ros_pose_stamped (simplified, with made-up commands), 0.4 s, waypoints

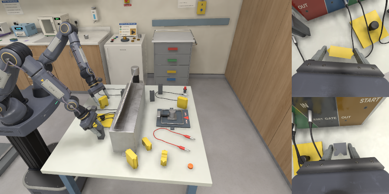R 578 -182 876, 50 1 -87, 2 -100 0, 49. L 506 113 876, 44 -24 -87, -47 -88 0, 89. Base. Camera 930 -842 1574, -10 82 -57, 100 9 -4
right_pose: {position: {x: 0.5781, y: -0.1819, z: 0.8763}, orientation: {x: -0.966, y: -0.010, z: -0.257, w: 0.002}}
right_gripper: {position: 0.0489}
left_pose: {position: {x: 0.5062, y: 0.1132, z: 0.8759}, orientation: {x: 0.937, y: -0.233, z: 0.250, w: 0.064}}
left_gripper: {position: 0.0894}
base: {forward: 0.0000, left: 0.0000, turn_left: 0.000}

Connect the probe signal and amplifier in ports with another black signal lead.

right_pose: {position: {x: 0.5256, y: -0.1879, z: 0.9792}, orientation: {x: -0.966, y: -0.010, z: -0.260, w: 0.001}}
left_pose: {position: {x: 0.4658, y: 0.1397, z: 0.9784}, orientation: {x: 0.942, y: -0.213, z: 0.254, w: 0.059}}
base: {forward: -0.0001, left: 0.0000, turn_left: 0.000}
